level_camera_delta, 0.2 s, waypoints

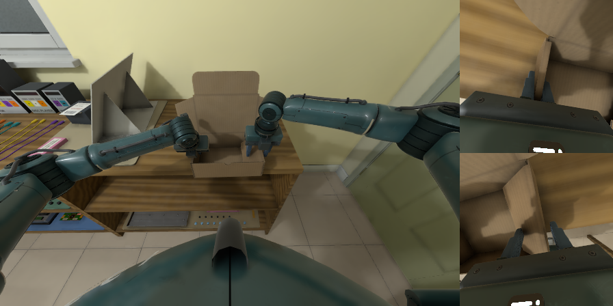R 100 400 401, -5 98 17, 100 5 4, 55. L -130 430 439, -2 86 50, 100 0 3, 9. Base. Head 0 45. Camera 1262, 0 71 71, 100 0 0

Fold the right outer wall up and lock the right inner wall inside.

R499508517514500497483 L501510499500501500491 B500500500
